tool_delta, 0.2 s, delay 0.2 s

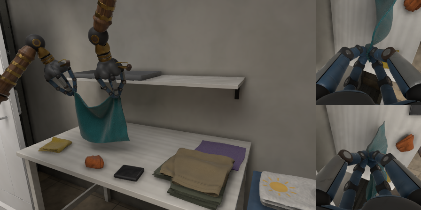R -213 198 1014, 11 93 36, -91 24 -35, 4, tips 0 -13 180, 10 2 181, 0 11 183, -10 -4 181. L -470 199 1116, 37 89 27, 37 12 -92, 2, tips 0 10 180, 12 -4 180, 1 -12 180, -11 2 182. Base. Camera 545, -1 25 97, 100 3 0

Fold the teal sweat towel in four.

R513498519498499499496t500517490i472499482m501469481r528504481 L491503517499499500498t500481488i473503483m499527483r530498481 B500500500
